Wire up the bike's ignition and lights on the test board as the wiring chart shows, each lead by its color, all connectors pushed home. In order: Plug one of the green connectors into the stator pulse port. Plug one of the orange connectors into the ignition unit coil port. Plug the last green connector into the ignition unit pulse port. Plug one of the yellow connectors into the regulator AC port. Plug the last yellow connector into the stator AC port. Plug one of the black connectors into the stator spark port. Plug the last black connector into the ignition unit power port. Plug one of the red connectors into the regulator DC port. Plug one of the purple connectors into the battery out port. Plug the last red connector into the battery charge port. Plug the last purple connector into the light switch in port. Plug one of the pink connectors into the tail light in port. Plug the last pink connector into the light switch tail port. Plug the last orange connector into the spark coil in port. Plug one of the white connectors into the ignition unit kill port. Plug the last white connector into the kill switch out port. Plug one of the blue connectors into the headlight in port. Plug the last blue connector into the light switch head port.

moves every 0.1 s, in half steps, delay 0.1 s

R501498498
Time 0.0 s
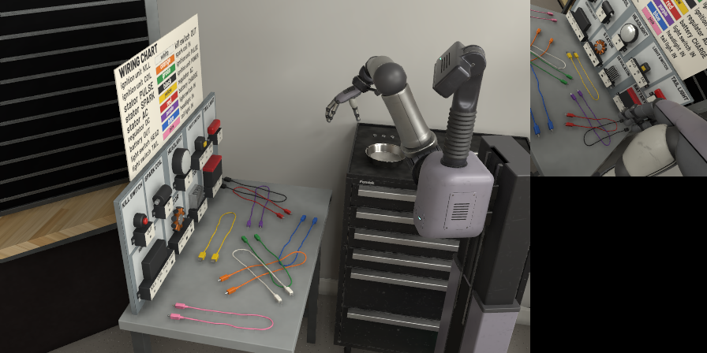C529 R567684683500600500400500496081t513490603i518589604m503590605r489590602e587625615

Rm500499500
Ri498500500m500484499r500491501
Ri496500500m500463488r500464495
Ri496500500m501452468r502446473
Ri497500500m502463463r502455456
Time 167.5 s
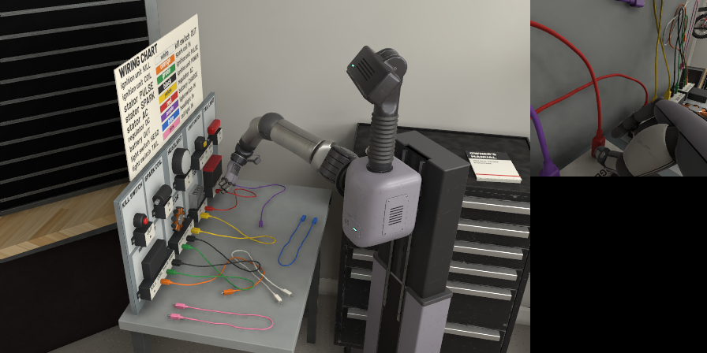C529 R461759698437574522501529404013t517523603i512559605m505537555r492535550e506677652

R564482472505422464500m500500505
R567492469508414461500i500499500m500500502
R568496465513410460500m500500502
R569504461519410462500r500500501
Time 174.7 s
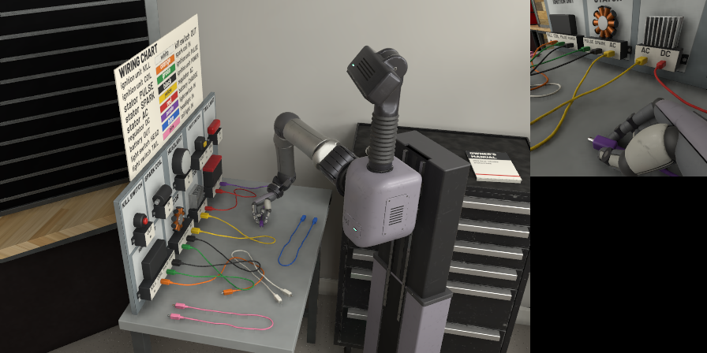C529 R497775663501568427400500498003t513528604i513549605m506537553r492535548e520681663

hold
R499478497500502500500
R499458497500504500500r500501499
R492436498500518500500e480446479
R489426496502536501500
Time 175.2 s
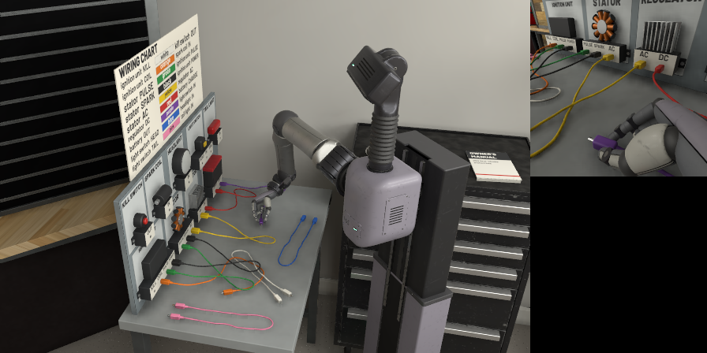C529 R497771663500568427400500500003t513528604i513549605m506538553r492535547e518679662

R478428495502558501500
R470434497502574501500
R460440500500584500500
R452442506500590500500
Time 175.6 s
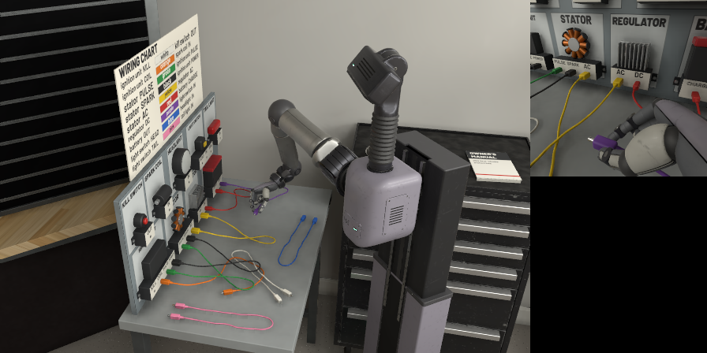C529 R492760662478569431405500530003t513528604i513549605m506538553r492536547e515668657

R448438513497590501500
R444432518497588503500e489424442
R442424523494584504500e489422431
R441416527496584507500e490420421
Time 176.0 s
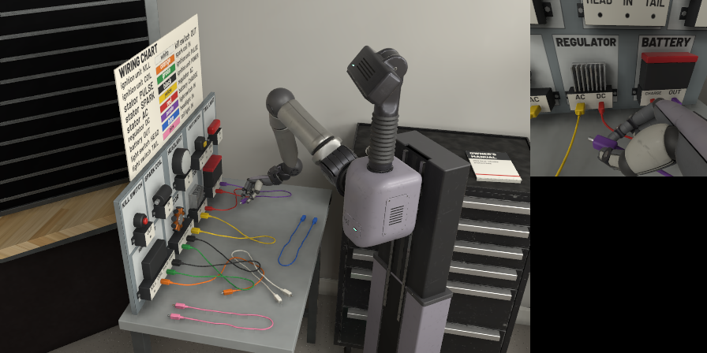C529 R482750665447568449430500571003t513528604i513549605m506538553r492536547e513655650

R446408531496582507500t501509497i501492497e484422400
R452402531498582506500t502511496i502490496e489422385
R462394532499580504500t502513495i502488495e499422374
R473390531499578502500t502514495i503486495e509428366
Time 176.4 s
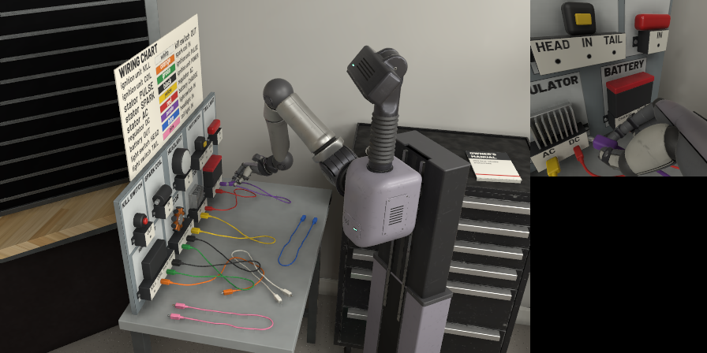C529 R473736671428565476468500595002t513529604i514549605m506538553r492536547e511643635

R477396532499574502500t502516494i503484493
R473414531500570500500t502518493i503482492
R460442525500556500500
R448468519501542498500
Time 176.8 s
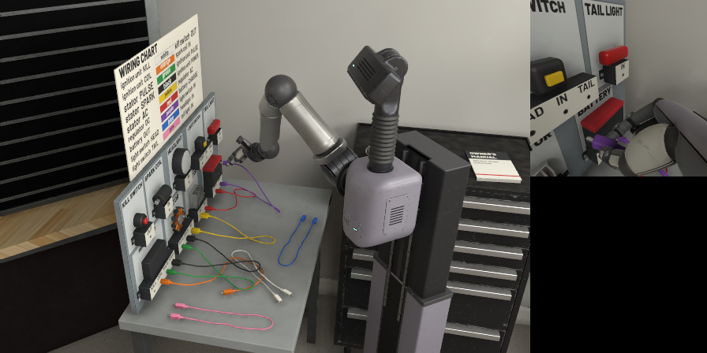C529 R469721678424565506508500600002t513529604i515549605m506538553r492536547e512633614

R448486513500524500500
R455496509500512500500
Rt502512496i502488496
R489500503t502507498i501493498
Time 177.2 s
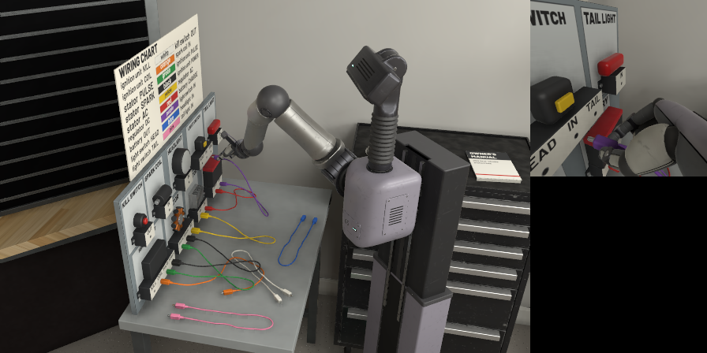C529 R461718680426565517522500598002t513529604i514549605m506538553r492536547e507636603

hold
hold
R501498498t501507498
hold
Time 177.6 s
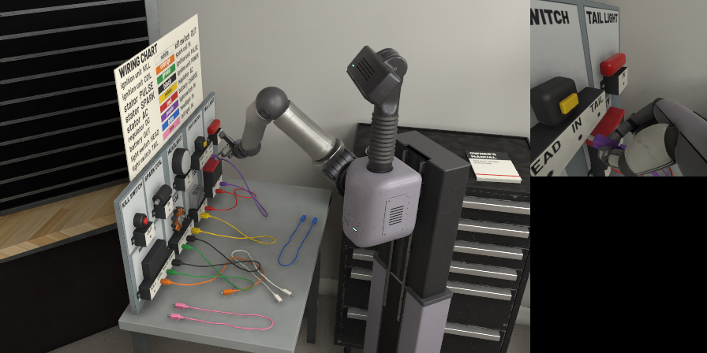C529 R460719681426565517522500597003t514528604i513550605m506538553r492536547e506637603

hold
hold
hold
R503496499
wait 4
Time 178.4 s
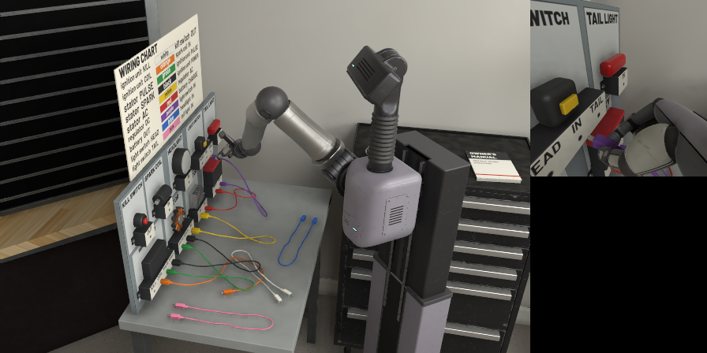C529 R460718681426565517522500597003t514528604i513550605m506538553r492536547e506637603

hold
R496498499497502484500
R490498497494502473500
R489496496494502473500
R489496496
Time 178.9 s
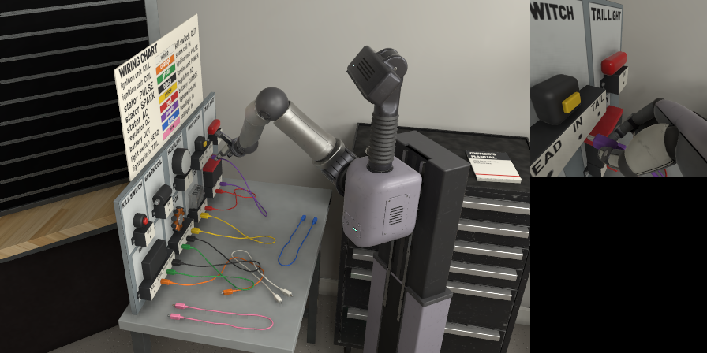C529 R459718681432571516523500597003t514528604i513550605m506538553r492536547e506637601

R492498499
R493498502499500497500
R491498501
R491498501
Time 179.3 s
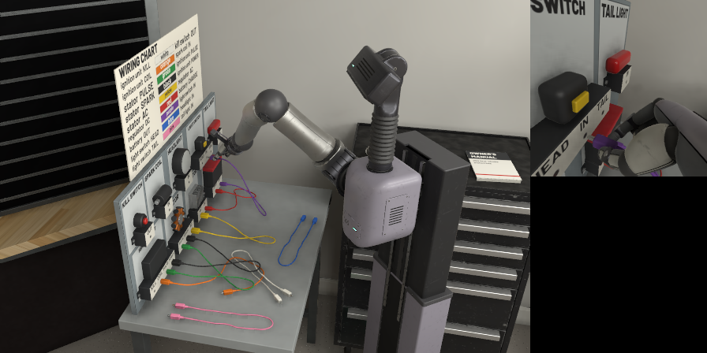C529 R458718681436575515523500597003t514528604i513550605m506538553r492536547e505638600

R491498501
R492498499
R494498500
Rt500508498i501491497
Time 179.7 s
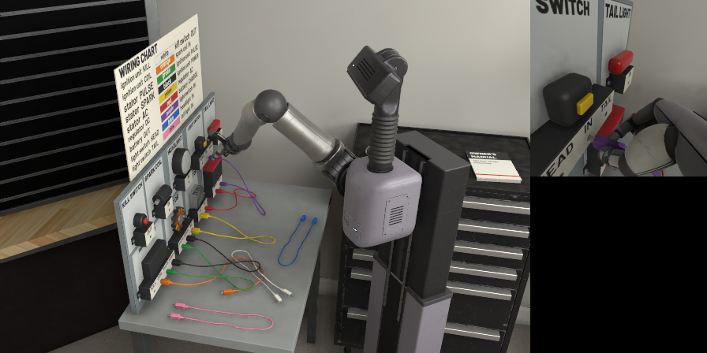C529 R457718681436575515523500597003t513528604i513550605m506538553r492536547e505638600

Rt501510497i502489496
Rt502512496i503487495
Rt503514495i503485494
Rt503516494i503483493
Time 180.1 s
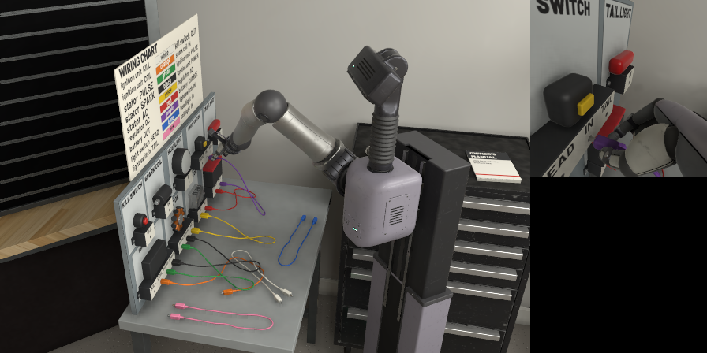C529 R456718681436575515523500597002t512529604i514549605m506538553r492536547e505639600

Rt503517494i502482492
hold
Rt503518493i499479490
R494498494500502500500t505529485i501470482
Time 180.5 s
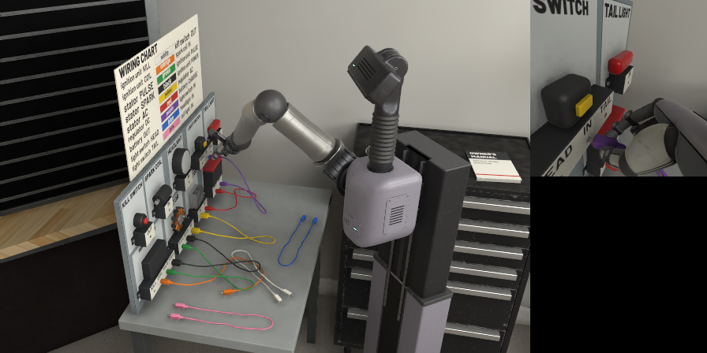C529 R457719682436575515524500597001t513530604i518549605m506538553r492536547e505639600

R492500491500504500500t506532481i504467478
R492500491500508500500t507534480i507466478
R490500493500508500500t507533481
R485500493500510500500
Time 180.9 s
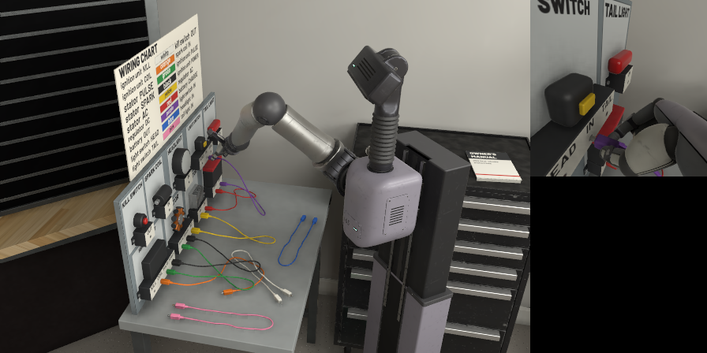C529 R456719681437575517526500596000t512530603i513549605m506538553r492536547e504640599

R483500494500510500500
R483500494
hold
hold
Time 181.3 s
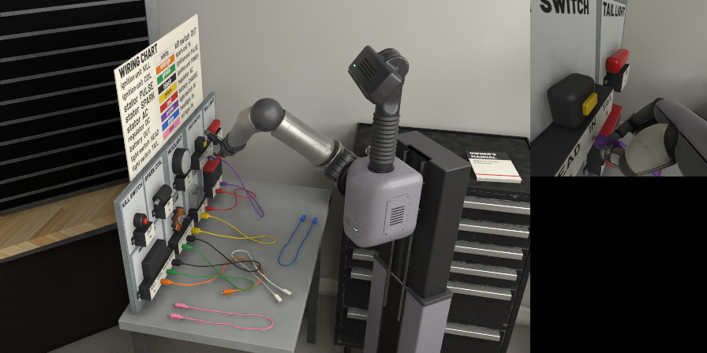C529 R455719681438576520531501595000t513530604i513549605m506538553r492536547e502643595

hold
R484500497502504501500
R482500498502508501500
R478500497502510501500
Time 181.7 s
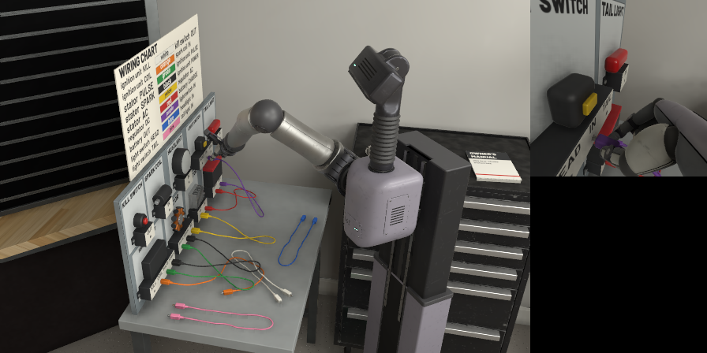C529 R455719681438576521533500594000t512531603i513549605m506538553r492536547e501643594

R475500498501508503500
R475500498
R475502498499502502500
R477502499
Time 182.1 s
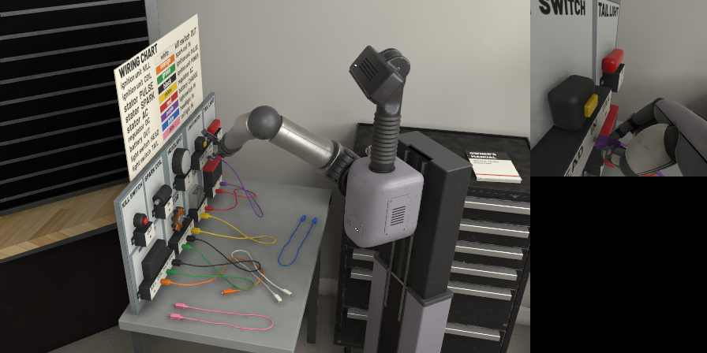C529 R455718681439575525538500593000t511531603i513549605m506538553r492536547e499647591

hold
R477502499502498501500t507533481
hold
hold
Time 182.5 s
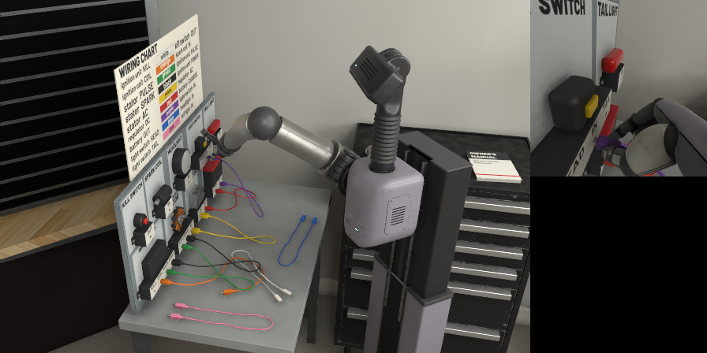C529 R454718681439575525538500592000t510531603i513550605m506538553r492536547e499647591

hold
R485502495
hold
hold
